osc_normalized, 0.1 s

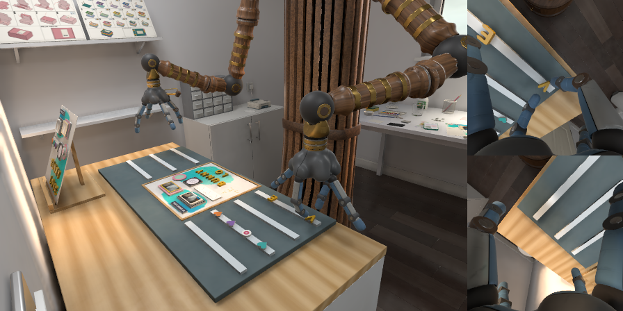R 522 -429 157, 0 -1 -100, 100 0 0, 195, tips 0 -110 179, 146 0 158, 0 109 178, -146 0 158. L 462 425 61, 0 -1 -100, -100 0 0, 38, tips 0 29 179, 146 0 158, 0 -28 179, -144 0 160. Base. Camera 1046 874 505, -55 -75 -36, -79 60 -6

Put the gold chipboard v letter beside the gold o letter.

[0.000, 0.000, 0.000, 0.000, 0.000, 0.000, -1.00, 0.000, 0.000, 0.000, 0.000, 0.000, 0.000, 0.000, 0.000, 0.000, 0.000, 0.000, 0.000, 0.002, 0.004, -0.017, 0.000, 0.000, 0.000, 0.61, 0.000, 0.000, 0.000, 0.000, 0.000, 0.000, 0.000, 0.000, 0.000, 0.000, 0.000, 0.000, 0.000, 0.000, 0.000]
